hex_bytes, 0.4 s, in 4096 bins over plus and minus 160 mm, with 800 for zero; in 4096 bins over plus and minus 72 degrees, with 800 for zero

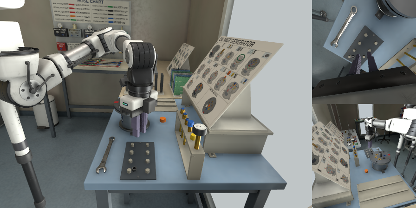R -36 292 460, 0 100 0, 60 0 80, 20. Camera 1237, 2 40 92, 100 -5 0

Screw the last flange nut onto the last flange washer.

6C35859858018013D5D1A
